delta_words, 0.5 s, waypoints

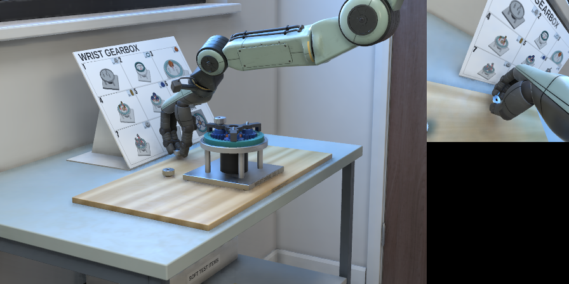R -87 413 1624, -1 100 2, -58 -2 81, 18, tips 20 37 148, 31 74 150, 8 74 150, -13 48 75. Camera 451, 0 24 97, 100 2 0

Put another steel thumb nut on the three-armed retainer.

R right 7 up 61 near 6 ccw 18 close 15t501514496i499493498m500492497r500501494
